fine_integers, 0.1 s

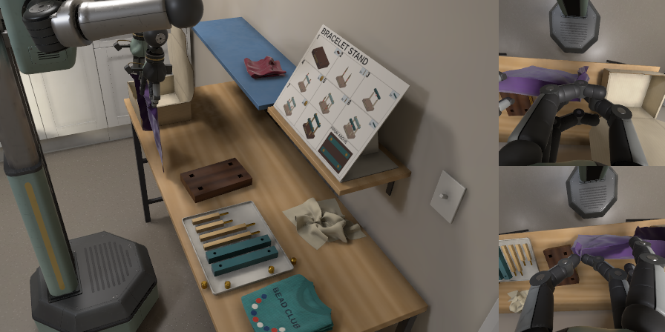R 339 -110 310, -13 -2 -99, 2 100 -2, 1, tips 0 -12 145, 23 77 145, 0 7 146, -23 77 145. L 337 92 311, -13 0 -99, 1 100 0, 1, tips 0 9 144, 23 18 115, 0 -10 146, -23 19 115. Base. Camera 81 -1495 1113, 33 72 -61, 92 -39 3
33891,-10957,30969,-333,-30123,343,72,0,-1190,14467,2303,7740,14518,0,652,14550,-2303,7733,14493,33694,9218,31076,-168,-30084,7,86,0,897,14436,2303,1848,11535,0,-958,14627,-2303,1850,11530,0,0,0

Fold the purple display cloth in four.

31501,-10910,30913,-448,-29558,359,0,0,-474,14150,2303,7726,14522,0,-257,14149,-2303,7741,14486,31301,9273,31122,228,-29491,-62,0,0,639,14342,2303,1861,11537,0,-298,14329,-2303,1863,11532,-2,8,3
